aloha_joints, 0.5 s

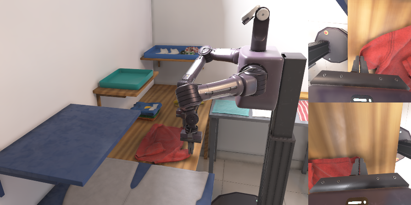R joints 89 31 -121 99 -58 -6 69, 434 -141 807, 0 0 -100, -100 4 0, 2. L joints 88 37 -122 116 -60 -16 75, 348 143 811, 0 0 -100, 100 -1 0, 2. Torso joints 758. Base. Camera 161 1365 1624, 28 -88 -39, -96 -29 -3
[1.529, 0.640, -2.135, 2.019, -1.045, -0.276, 1.309, 0.02, 1.549, 0.547, -2.115, 1.729, -1.020, -0.103, 1.199, 0.02, 0.758, 0.000, 0.000, 0.000]

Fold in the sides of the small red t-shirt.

[1.626, 0.663, -2.093, 2.081, -1.118, -0.202, 1.364, 0.00, 1.584, 0.549, -2.099, 1.741, -1.063, -0.068, 1.202, 0.00, 0.759, 0.000, 0.000, 0.000]
